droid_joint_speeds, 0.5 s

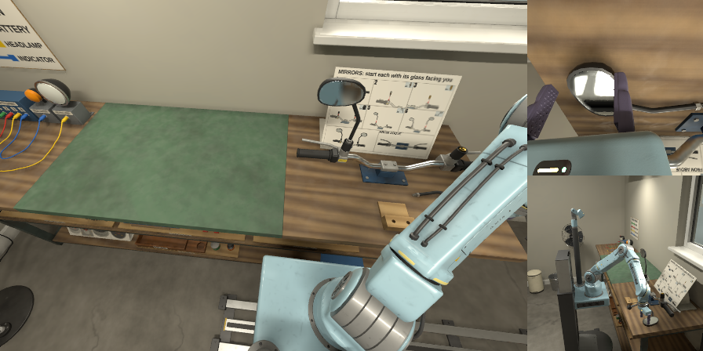R joints 37 45 -31 97 16 54 -110, 356 -452 50, 0 0 -100, -25 97 0, 72. Torso joints 489. Base. Camera 12 193 647, 58 7 -81, 12 -99 0

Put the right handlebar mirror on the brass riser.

[0.04, 0.11, 0.07, 0.00, 0.09, -0.15, -0.01, 0.00, 0.000, 0.000, 0.000, 0.000]
